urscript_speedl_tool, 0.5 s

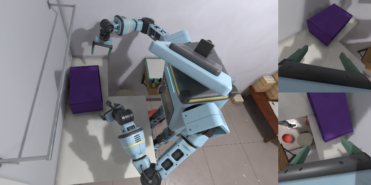R -163 861 898, -21 95 -23, -96 -24 -11, 105. L -69 908 471, -48 71 52, 74 0 67, 105. Base. Camera 1139, 11 82 56, 99 -13 0

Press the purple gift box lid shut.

halt
